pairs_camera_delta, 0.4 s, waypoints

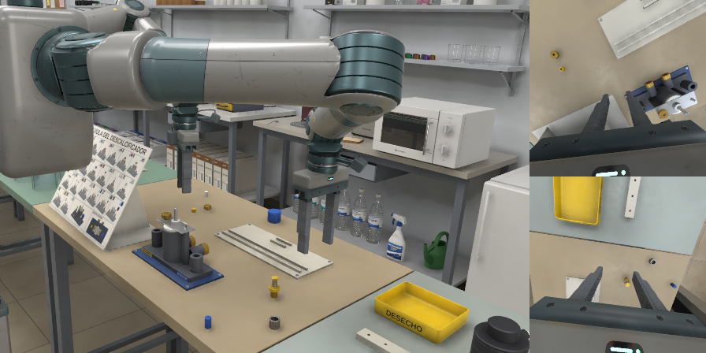R 111 144 1085, -5 96 28, -73 16 -66, 70. L -227 27 1399, -5 96 28, 40 28 -87, 41. Base. Camera 590, 5 -96 -28

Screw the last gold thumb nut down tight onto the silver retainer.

R: position x=+0 y=-1 z=+1 rotation rx=-0.3 ry=+0.3 rz=-0.1 | L: position x=+11 y=-6 z=+77 rotation rx=+2.2 ry=-42.7 rz=-12.7 | base forward=+0 left=+0 turn_left=+0.0
